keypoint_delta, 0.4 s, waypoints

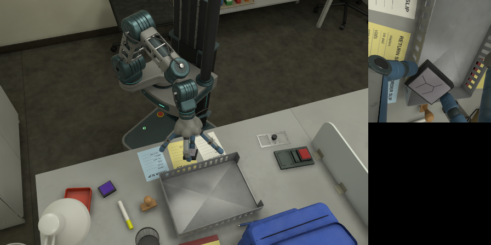R 63 1091 657, 12 91 -41, -20 -38 -90, 55, tips 0 -37 157, 118 0 144, 0 37 157, -114 0 146. Base. Camera 1240, 3 81 59, 100 -3 0

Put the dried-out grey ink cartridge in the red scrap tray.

R370500459474497486466508517t500502499i500500500m500496499r499500500 B500500500
